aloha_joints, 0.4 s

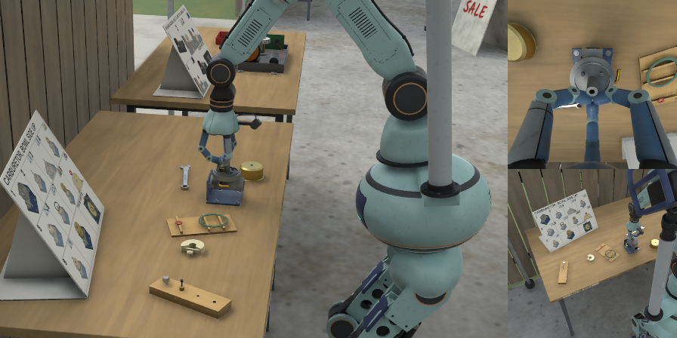R joints 0 25 113 0 34 -60, 433 3 99, 0 0 -100, 49 87 0, 1, tips 0 -9 132, 8 5 132, -6 4 132. Torso joints 277. Base. Camera 198 1832 852, 7 -92 -38, -99 -10 4
[-0.008, 0.435, 1.979, -0.006, 0.591, -1.041, 0.01, 0.000, -0.009, 0.132, 0.008, 0.005, 0.132, -0.006, 0.004, 0.132, 0.277, 0.000, 0.000, 0.000]

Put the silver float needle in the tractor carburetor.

[-0.008, 0.438, 1.983, -0.006, 0.583, -1.041, 0.00, 0.000, -0.005, 0.130, 0.004, 0.000, 0.129, -0.005, 0.003, 0.131, 0.277, 0.000, 0.000, 0.000]
